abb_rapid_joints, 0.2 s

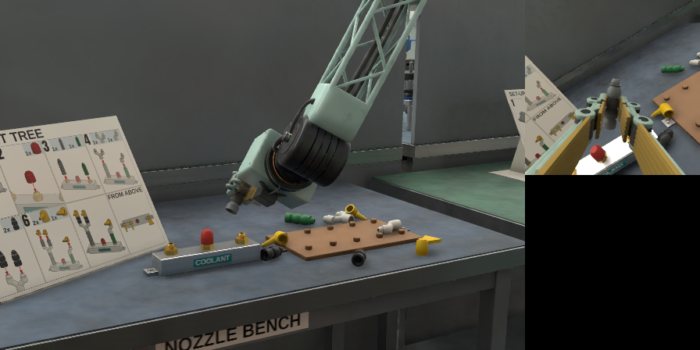R joints -80 69 82 -81 69 4, 497 839 941, 92 -11 -38, -32 -78 -53, 23. Torso joints 235. Base. Camera -731 1467 1263, 86 -47 -21, -48 -88 1
MoveAbsJ [-79.8,68.6,82.2,-81.4,68.8,3.8], vmax, fine, tool0;
g_MoveTo 22.5;
Set_torso [235.5];
Set_base [0.0,0.0,0.0];

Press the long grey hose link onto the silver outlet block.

MoveAbsJ [-81.0,71.5,83.3,-95.2,73.0,1.0], vmax, fine, tool0;
g_MoveTo 0.1;
Set_base [0.0,0.1,0.0];
